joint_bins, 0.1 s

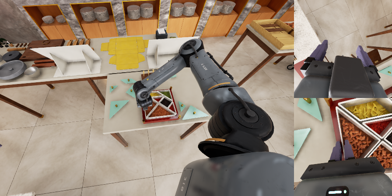R joints 81 61 -115 115 -68 -38 17, 397 -389 54, 22 -30 -93, -81 -59 0, 15. L joints 55 -1 -2 62 0 -87 2, 774 227 284, 50 0 -87, 0 -100 0, 94. Torso joints 457. Base. Head -61 58. Camera 193 -60 776, 25 -46 -85, -88 -48 0

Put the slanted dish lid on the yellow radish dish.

132 131 130 130 122 131 129 86 128 128 128 128 128 128 128 255 128 128 128 128 128 128
